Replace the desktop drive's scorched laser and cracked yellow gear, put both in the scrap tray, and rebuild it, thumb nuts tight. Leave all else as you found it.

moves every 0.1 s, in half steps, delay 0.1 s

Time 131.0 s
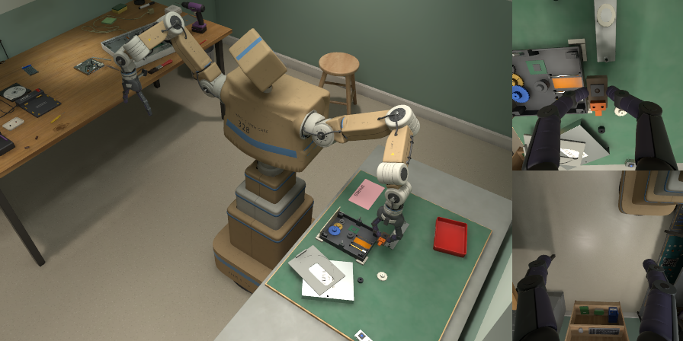C545 R365779629499600501581501441126t500426646i500574647e401711670 L603823491500600500579500439023t500520646i500481646e609735543

L492492503 B495520498
hold
hold
hold
hold
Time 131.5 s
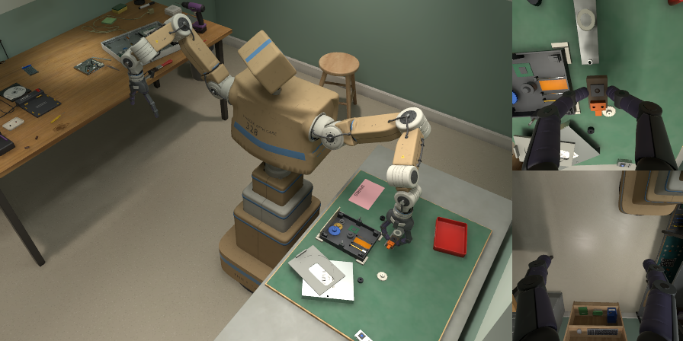C545 R370781627500600501580500440126t500426646i500574647e410711667 L607822488500600500579500439023t500520646i500481646e617734539

hold
hold
hold
L503496504500502500500
L521496506500512500500
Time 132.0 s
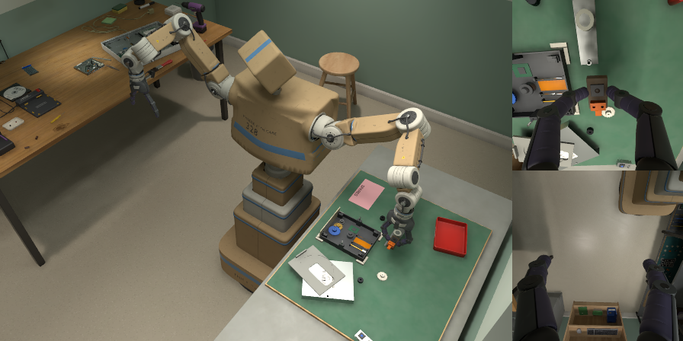C545 R371780627500600501580501440126t500426646i500574647e410711667 L608823488500600500579500439023t500520646i500481646e617735539

L547496512500526500500
L576496517498542500500
L599498521498554500500
L612498523500562498500
L616496524500566498500
